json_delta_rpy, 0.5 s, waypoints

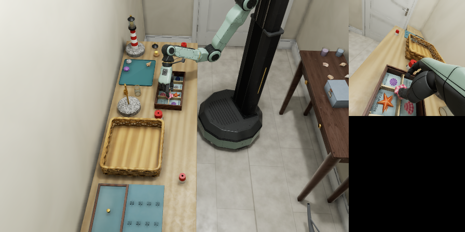R 631 157 89, -11 8 -99, 64 77 -1, 19, tips 27 41 149, 27 106 149, 8 53 90, -13 48 79. Base. Camera 1041 1440 1522, -20 -59 -79, -94 33 0

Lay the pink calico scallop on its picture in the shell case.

{"arm": {"position": {"x": -8.7, "y": -6.1, "z": -2.9}, "rotation": {"roll": -4.6, "pitch": -6.4, "yaw": -28.6}, "grip": 0.19, "thumb": {"thumb_x": 0.0, "thumb_y": 0.0, "thumb_z": -0.1}, "index": {"index_x": 0.0, "index_y": 6.2, "index_z": 0.3}, "middle": {"middle_x": 0.0, "middle_y": 0.0, "middle_z": 0.1}, "ring": {"ring_x": 0.0, "ring_y": 0.0, "ring_z": -0.1}}, "base": {"forward": -0.1, "left": 0.0, "turn_left": 0.0}}
